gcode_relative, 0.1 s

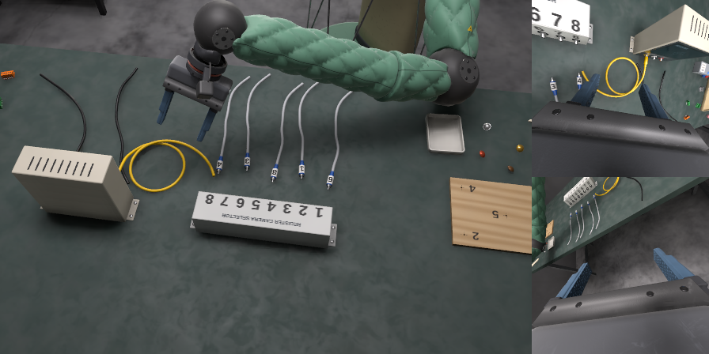R 596 -56 211, 38 69 -61, 71 -64 -29, 110. L 892 483 142, 53 7 -84, 63 -70 34, 70. Camera 1039 1067 901, -25 -45 -86, -85 52 -3

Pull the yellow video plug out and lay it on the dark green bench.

T1 G91 G1 X-0.4 Y-0.1 Z0.2
T2 G91 G1 X18.4 Y-11.6 Z-1.6 A2.3 B1.5 C1.1 S70.0
